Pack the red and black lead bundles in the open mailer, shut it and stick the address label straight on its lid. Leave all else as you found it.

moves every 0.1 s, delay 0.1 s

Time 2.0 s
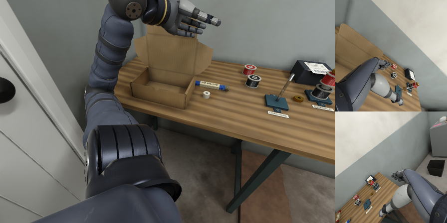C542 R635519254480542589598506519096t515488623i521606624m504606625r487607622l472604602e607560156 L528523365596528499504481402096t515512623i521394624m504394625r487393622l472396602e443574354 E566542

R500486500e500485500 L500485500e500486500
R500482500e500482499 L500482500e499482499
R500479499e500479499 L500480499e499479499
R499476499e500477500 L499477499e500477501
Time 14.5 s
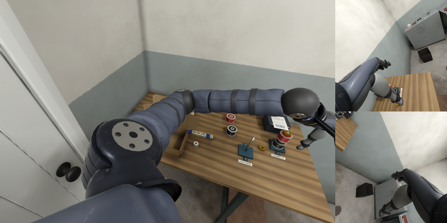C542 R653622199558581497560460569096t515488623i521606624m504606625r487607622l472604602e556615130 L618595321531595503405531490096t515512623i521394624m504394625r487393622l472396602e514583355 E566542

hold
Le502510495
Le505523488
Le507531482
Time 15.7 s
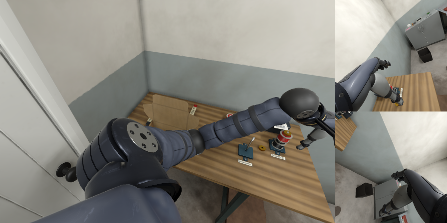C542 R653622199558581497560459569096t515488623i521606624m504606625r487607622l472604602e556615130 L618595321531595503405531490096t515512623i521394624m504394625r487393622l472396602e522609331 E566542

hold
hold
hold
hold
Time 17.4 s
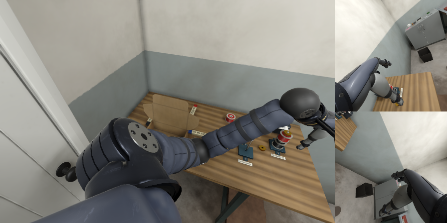C542 R653622199558581497560459569096t515488623i521606624m504606625r487600623l472602604e556615131 L618595321531595503405531490096t515512623i523394624m506394625r490460568l479461560e525613324 E566542

Rr502462451l505450456
Rr501489467l503478458
Rr501499488l501498477
Rl500501491
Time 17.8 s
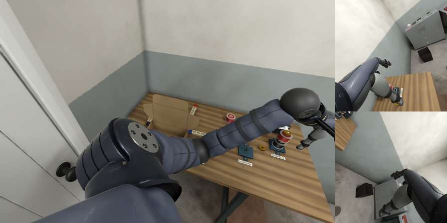C542 R653622199558581497560459569096t515488623i523606624m506606625r489540573l478538569e556615131 L618595321531595503405531490096t515512623i523394624m506394625r490460566l478461559e525613324 E566542

Rr501500498 B500500501
Rr500500498l500501497 B501500507
Rr500501496 B502500518
B503500530
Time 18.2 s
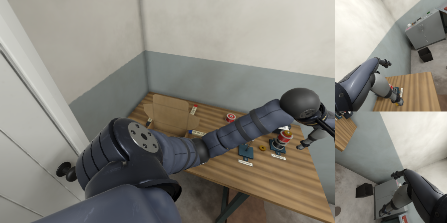C542 R653622200558581498560459569096t515488623i523606624m506606625r490540569l478539560e556615131 L618594321531595503405531491096t515512623i523394624m506394625r490460566l478461559e525613324 E566542

R500500502r500500498 L499501503 B504500541
R500500503 B505500550
L499500502 B506500559
L500500501500499500500 B507500565
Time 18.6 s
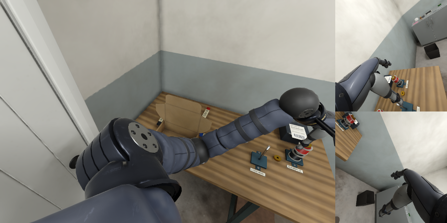C542 R653622200558581498560459569096t515488623i523606624m506606625r490540566l479539559e556615131 L618595321531595503405531490096t515512623i523394624m506394625r490460566l478461559e525613324 E566542

B508500571
R500499501 L499500500 B508501575
B508501578
L499500501 B508501579
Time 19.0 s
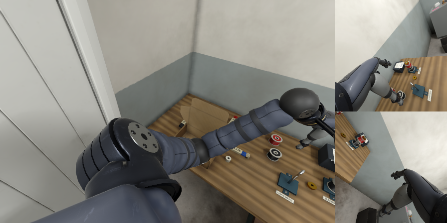C542 R653622200558581498560459569096t515488623i523606624m506606625r490540566l479539559e556615131 L618595321531595504405531490096t515512623i523394624m506394625r490460566l478461559e525613324 E566542

B508501578
B508501575
B508501571
B507501565
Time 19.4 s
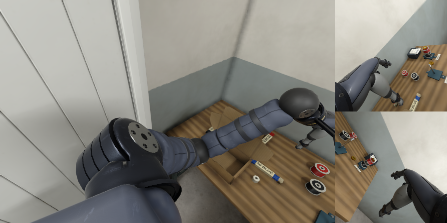C542 R653622200558581497560459569096t515488623i523606624m506606625r490540566l479539559e556615131 L618595321531595504405531490096t515512623i523394624m506394625r490460566l478461559e525613324 E566542

B506500558
R499500499 B505500550
B504500541
L500499498 B503500531
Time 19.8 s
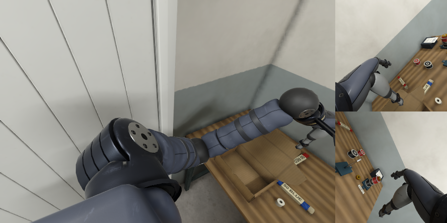C542 R653622200558581497560459569096t515488623i523606624m506606625r490540566l479539559e556615131 L618595321531595503405531490096t515512623i523394624m506394625r490460566l478461559e525613324 E566542

R500500498 B502500519
R500500498 B502500508
R500500498 L501500498500501500500 B507500498
B519500490
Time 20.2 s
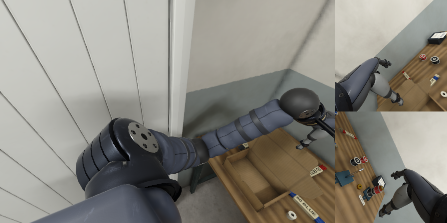C542 R653622200558581497560459569096t515488623i523606624m506606625r490540566l479539559e556615130 L618595321531595503405531490096t515512623i523394624m506394625r490460566l478461559e525613323 E566542

B534500482
B547499476
R506504502 L507504502 B555499472
R503502500 B559499472
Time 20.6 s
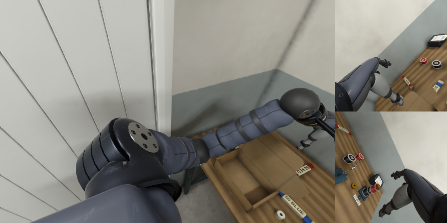C542 R654622200559581497560459569096t515488623i523606624m506606625r490540566l479539559e557615131 L619594321531595503406531491096t515512623i523394624m506394625r490460566l478461559e527613324 E566542

B558499472
B553499473
R498499499 B543499478
B531499484
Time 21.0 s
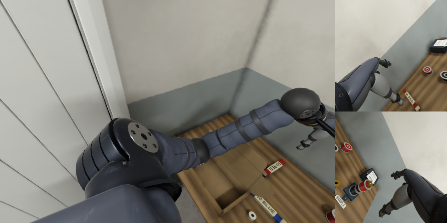C542 R653622199558581497560459569096t515488623i523606624m506606625r490540566l479539559e555614130 L618595321531595503405531490096t515512623i523394624m506394625r490460566l478461559e525613323 E566542

R497499500 L496498500 B517500492
hold
hold
hold
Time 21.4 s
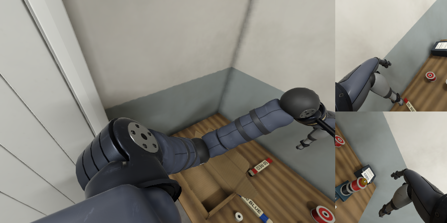C542 R653623199558582497560460569096t515488623i523606624m506606625r490540566l479539559e555615130 L618595321530595503405530490096t515512623i523394624m506394625r490460566l478461559e524613324 E566542

hold
hold
hold
R500499500
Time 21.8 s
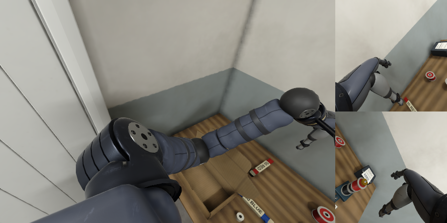C542 R653622199558581497560459569096t515488623i523606624m506606625r490540566l479539559e556615130 L618595321531595503405531490096t515512623i523394624m506394625r490460566l478461559e525613324 E566542

hold
hold
L501500500
L494508507501504501500t500492501i500511501m500508500
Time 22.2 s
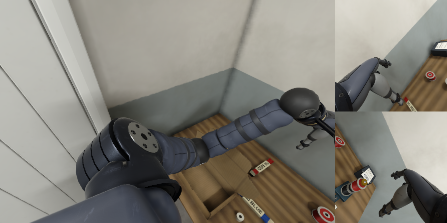C542 R653622200558581498560459569096t515488623i523606624m506606625r490540566l479539559e556615131 L618594321531595503405531490096t515512623i523394624m506394625r490460566l478461559e526613324 E566542

L482522520502511503500t500488501i500515501m500512500
L473532530502516504500t500488501i501513500m500512500
L470535533502517505500t500488500i501511500m500512500
L470535533503518505500t500487500i500512500m500512500
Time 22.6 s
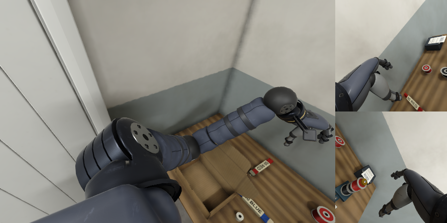C542 R653622200558581498560459569096t515488623i523606624m506606625r490540566l479539559e556615131 L612603328527596502404527505079t515501624i523409625m506405625r490460566l478461559e516615330 E566542

L472535531503518505500t500487500i500512500m500512500
L473535530503517505500t500490500i500505500m500511500
L472535531503517505500t500496500i500503500m500505500e476498511
L471535531503518505500t500497500m500504500
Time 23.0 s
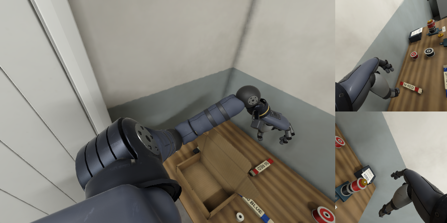C542 R653622200558581498560459569096t515488623i523606624m506606625r490540566l479539559e556615131 L599618342520598500407519531051t515487624i524421625m506419625r490460566l478461559e501615337 E566542

L470535530503518505500t500499500i500502500m500501500
L470535530503517505500t500493499i500505499m500504499r500500498l501500499
L470535528503517504500t500498500i500502500m500502500r499500500l501500500
L468535527503517504500t500501500i500499500m501500500r500500501
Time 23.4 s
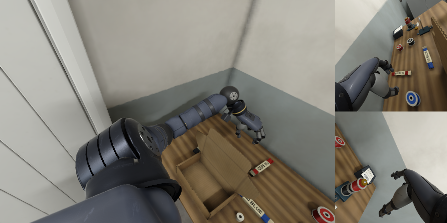C542 R653622199558581498560459569096t515488623i523606624m506606625r490540566l479539559e556615130 L586634355513599499417511555045t515483624i524424625m506423625r490460565l479461559e493613342 E566542

L467535526503517505500t500503500l500500501
L467535525503517505500
L467535524503516505500m500499500
L467534523504516505500
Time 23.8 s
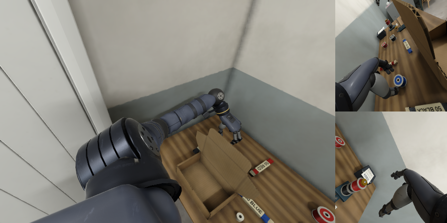C542 R653622200558581498560459569096t515488623i523606624m506606625r490540566l479539559e556615130 L571649366507600501434504575046t515484624i524423625m507423625r490460566l479461560e489609345 E566542

L468532522504516504500
L472528520503514504500
L478522517502511503500
L487514511501507502500
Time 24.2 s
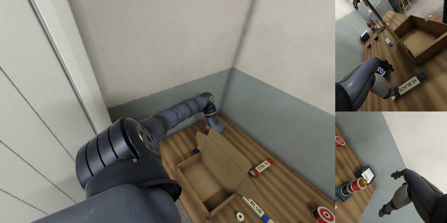C542 R653622200558581497560459569096t515488623i523606624m506606625r490540566l479539559e556615130 L557663376501600504452497588046t515484624i524423625m507423625r490460566l479461560e490607348 E566542

L495506504
hold
hold
L500500500
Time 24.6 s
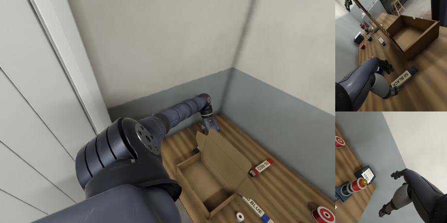C542 R653622200558581497560459569096t515488623i523606624m506606625r490540566l479539559e556615130 L554667379499600505458495591046t515484624i524423625m507423625r490460566l479461560e491606348 E566542

L500507500
L501519500
L502525500
L501525500
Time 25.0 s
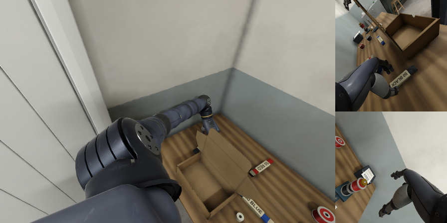C542 R653622200558581497560459569096t515488623i523606624m506606625r490540566l479539559e556615130 L554671379499600505458495590046t515484624i524423625m507423625r490460566l479461560e493606348 E566542

L500521499
L500514500
L500508500
L500503500
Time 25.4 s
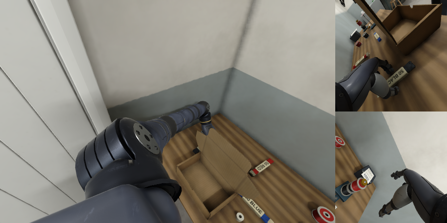C542 R653622200558581497560459569096t515488623i523606624m506606625r490540566l479539559e556615130 L554680379499600505458495590046t515484624i524423625m507423625r490460566l479461560e498607346 E566542

hold
L500500500
hold
Lt500495500i500505500m500505500
hold
Li500505500m500505500
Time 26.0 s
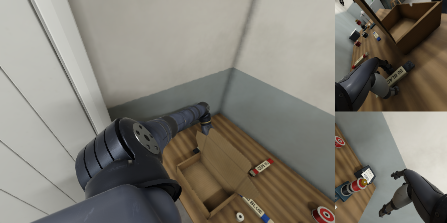C542 R653622200558581497560459569096t515488623i523606624m506606625r490540566l479539559e556615130 L554681379499600505458495590045t515483624i524424625m507423625r490460566l479461560e498607346 E566542

Lt500496500i500504500m500505500
Li500504500m500505500
Lt500497500i500504500m500505500
Lt500497500i500504500m500505500
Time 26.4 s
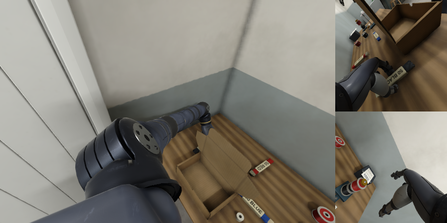C542 R653622200558581497560459569096t515488623i523606624m506606625r490540566l479539559e556615130 L554681379499600505458495590032t515478624i524430625m507431625r490460566l479461560e498607346 E566542

Lt500497500i500504500m500505500
Lt500497500i500505500m500505500
Lt500501500i500499500m500505500
Lt500494499i499502499m500502499r500500499l500500499
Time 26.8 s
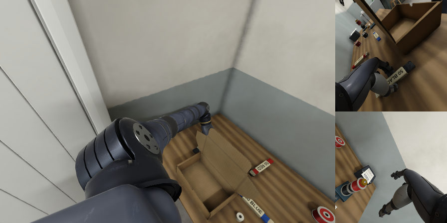C542 R653622200558581497560459569096t515488623i523606624m506606625r490540566l479539559e556615131 L554681379499600505458495590026t515476624i524434626m507436626r490460566l479461560e498607346 E566542

Lt501487497i499505498m499504497r500500497l500500497
Lt501481495i499508498m499506497l501500497
Lr500500497
L500497500i499508498m500508497r500500497l501499497
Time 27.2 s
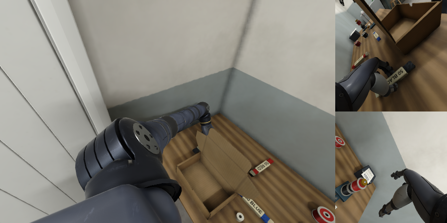C542 R653622199558581497560459569096t515488623i523606624m506606625r490540566l479539559e556615130 L554681379499600505458495590024t515474624i523435625m506436625r490460564l479461557e498607346 E566542

L500491500t502484496
L500481500r500500497
L500470500r500500497l500500498
L500472499
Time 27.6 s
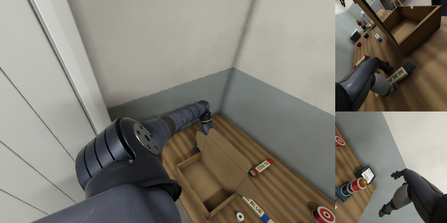C542 R653622199558581497560459569096t515488623i523606624m506606625r490540566l479539559e556615130 L554677379499600505458495590023t515474624i524435625m506436625r491460561l479460555e496607346 E566542

L499485499r500499497l500500498
hold
hold
Lr499499499l500499499
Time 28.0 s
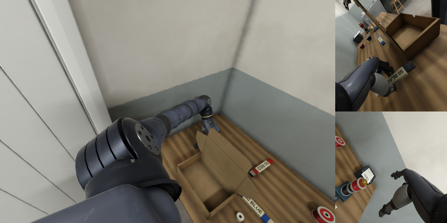C542 R653622200558581497560459569096t515488623i523606624m506606625r490540566l479539559e556615131 L554669379499600505458495590023t515474624i524435625m506436625r491459557l479460552e492606348 E566542

L507492501501499500500
L519479501501496500500
L529468498502491499500r500499499l500499499
L535463494504486499500
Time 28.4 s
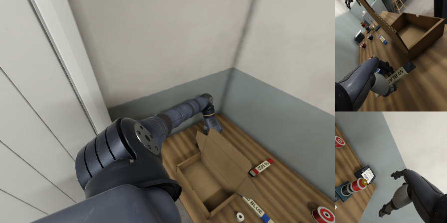C542 R653622199558581497560459569096t515488623i523606624m506606625r490540566l479539559e556615130 L558665379499600506455494589023t515474624i524435625m506436625r490458557l478459551e494605348 E566542

L536460491505482499500
L536458490505481498500
L535459489504482498500
L536459489504482498500
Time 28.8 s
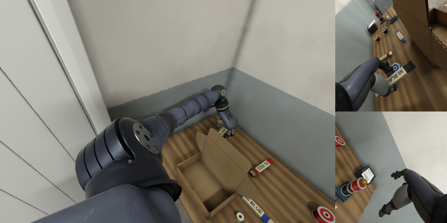C542 R653622200558581497560459569096t515488623i523606624m506606625r490540566l479539559e556615130 L573648376499599513435490575023t515474624i524435625m506436625r490458556l478458551e496605348 E566542

L536460487504482499500
L536462482504482499500
L534464476503483498500
L532467469502485497500
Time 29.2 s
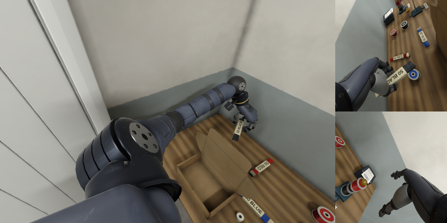C542 R653622199558581497560459569096t515488623i523606624m506606625r490540566l479539559e556615130 L589631371496598518417487554023t515474624i524435625m506436625r490458556l478458551e504603347 E566542

L529472464501488497500
L525479458499490498500
L521484453498492498500
L516490449498495497500
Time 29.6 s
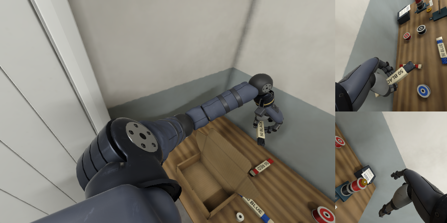C542 R653622200558581497560459569096t515488623i523606624m506606625r490540566l479539559e556615131 L602619355496598519408489537023t515474624i524435625m506436625r490458556l478458551e513603343 E566542

L512494447497498497500
L510498446496499498500
L509500446496499498500
L508500446496500497500
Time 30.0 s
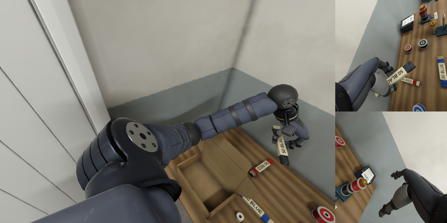C542 R653622200558581497560459569096t515488623i523606624m506606625r490540566l479539559e556615131 L608616332499599515406494533023t515474624i524435625m506436625r490458556l478458551e519607336 E566542

L508500446496500497500e512513475
L508500446496500498500
L508500446496500498500
L508499446496500497500e511504482
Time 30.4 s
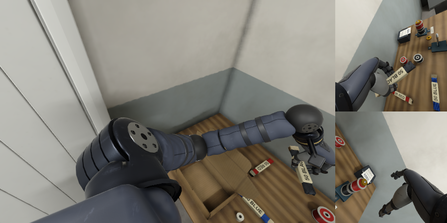C542 R653622200558581497560459569096t515488623i523606624m506606625r490540566l479539559e556615130 L612617308503600509405500532023t515474624i524435625m506436625r490458556l478458551e524612326 E566542

L508500446496500497500e510499488
L508499447496500497500e512494495
L508499447496500497500e514489499
L508500447496500497500e516487499
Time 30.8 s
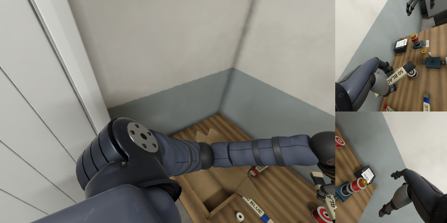C542 R653622200558581497560459569096t515488623i523606624m506606625r490540566l479539559e556615131 L616617285507600503405506532023t515474624i524435625m506436625r490458556l478458551e529612320 E566542

L508501446496500498500e517492487
L507501446496500498500
L505499458496500498500
L502499480
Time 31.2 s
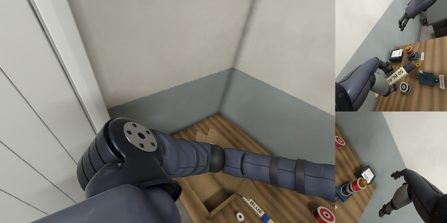C542 R653622199558581497560459569096t515488623i523606624m506606625r490540566l479539559e556615130 L619617261510599498406510531023t515474624i524435625m506436625r490458556l478458551e536609314 E566542

hold
hold
L500500502
Le499504495
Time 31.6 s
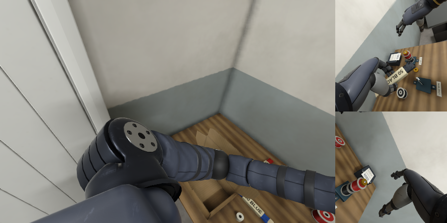C542 R653622199558581497560459569096t515488623i523606624m506606625r490540566l479539559e556615130 L620617256511599496406512531023t515474624i524435625m507436625r490458556l478458551e538610311 E566542

Le496510485
Le495514477
Le495514477
hold
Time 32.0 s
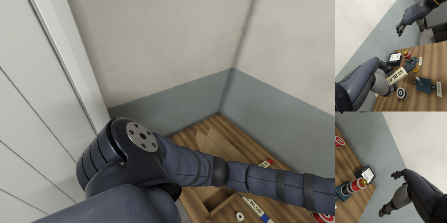C542 R653622200558581497560459569096t515488623i523606624m506606625r490540566l479539559e556615131 L620617256511599496406512531023t515474624i524435625m507436625r490458556l478458551e536614305 E566542

hold
hold
hold
hold
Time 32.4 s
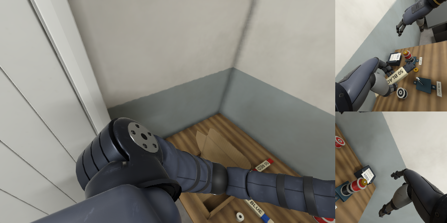C542 R653622200558581497560459569096t515488623i523606624m506606625r490540566l479539559e556615130 L620617256511599496406512531023t515474624i524435625m507436625r490458556l478458551e536615302 E566542

R500498500 L500497500
R500492500e500491500 L500491500e499492498
R499483500e499482500 L500483500e499484498
R499476500e500478500 L499476500e500478499
R499473500e502478500 L499473500e502477500
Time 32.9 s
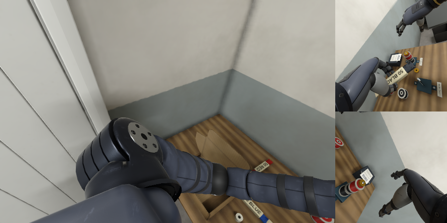C542 R653622200558581497560459569096t515488623i523606624m506606625r490540566l479539559e556614130 L620617256511599496406512531023t515474624i524435625m507436625r490458556l478458551e535615302 E566542

R500476500e502478500 L499475500e502478500
R500479500e500479500 L500479500e500479500
R500480500e500479500 L500480500e499479500
R500483500e498480501 L500483500e498481500
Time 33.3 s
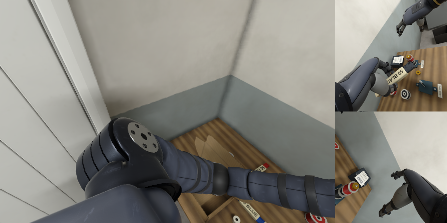C542 R653620199558581497560459569096t515488623i523606624m506606625r490540566l479539559e557614130 L620615256511599496406512531023t515474624i524435625m507436625r490458556l478458551e536615302 E566542

R499491500e497487501 L499490500e497487500
hold
hold
hold
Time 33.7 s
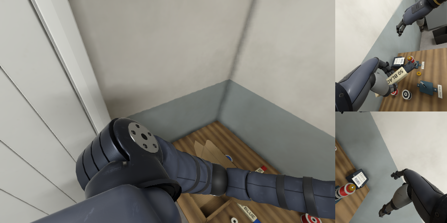C542 R653622199558581497560459569096t515488623i523606624m506606625r490540566l479539559e556615131 L620617256511599496406512531023t515474624i524435625m507436625r490458556l478458551e536616302 E566542

hold
hold
B500500503
B500500512
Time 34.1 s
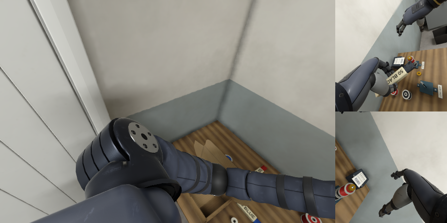C542 R653622199558581497560459569096t515488623i523606624m506606625r490540566l479539559e556615131 L620617256511599496406512531023t515474624i524435625m507436625r490458556l478458551e535615302 E566542

R500499501 B500500525
L500500502500499500500 B500500538
R500500503 B500500548
B500500557
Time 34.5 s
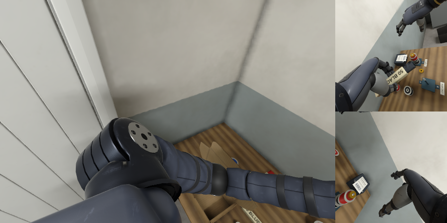C542 R653622200558581498560459569096t515488623i523606624m506606625r490540566l479539559e556615131 L620617256511599496406512531023t515474624i524435625m507436625r490458556l478458551e535616302 E566542

R499499502 L499499502 B500500565
B500500571
R500499501 B500500575
B500500576
